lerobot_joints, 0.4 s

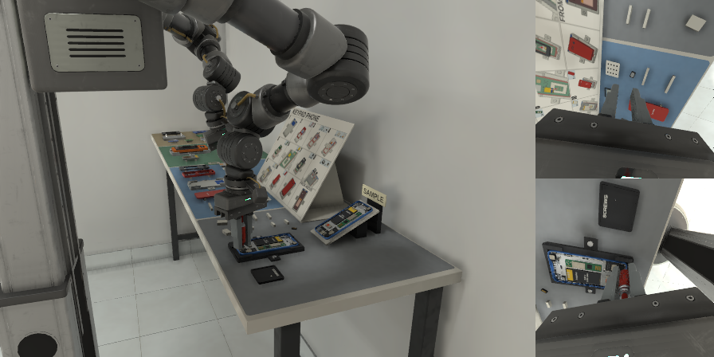R joints 68 -11 -123 102 -66 -27 85, 277 11 43, 0 0 -100, -89 -46 0, 15. L joints 74 58 -121 136 -55 -57 -114, 338 348 133, 35 5 -94, -94 1 -35, 22. Torso joints 936. Base. Camera 105 -773 430, 27 92 -29, 96 -28 0
{"right_j1.pos": 68.2, "right_j2.pos": -10.7, "right_j3.pos": -123.1, "right_j4.pos": 101.6, "right_j5.pos": -66.1, "right_j6.pos": -26.8, "right_j7.pos": 85.4, "right_grip.pos": 13, "left_j1.pos": 74.4, "left_j2.pos": 58.0, "left_j3.pos": -121.5, "left_j4.pos": 136.3, "left_j5.pos": -55.1, "left_j6.pos": -57.1, "left_j7.pos": -113.9, "left_grip.pos": 20, "t1.pos": 936.5, "forward.pos": 0.0, "left.pos": 0.0, "turn_left.pos": 0.0}

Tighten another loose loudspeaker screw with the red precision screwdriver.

{"right_j1.pos": 68.7, "right_j2.pos": -11.0, "right_j3.pos": -123.9, "right_j4.pos": 101.7, "right_j5.pos": -65.0, "right_j6.pos": -26.5, "right_j7.pos": 27.4, "right_grip.pos": 0, "left_j1.pos": 74.3, "left_j2.pos": 58.0, "left_j3.pos": -121.5, "left_j4.pos": 136.3, "left_j5.pos": -55.0, "left_j6.pos": -57.2, "left_j7.pos": -114.0, "left_grip.pos": 20, "t1.pos": 936.7, "forward.pos": 0.0, "left.pos": 0.0, "turn_left.pos": 0.0}
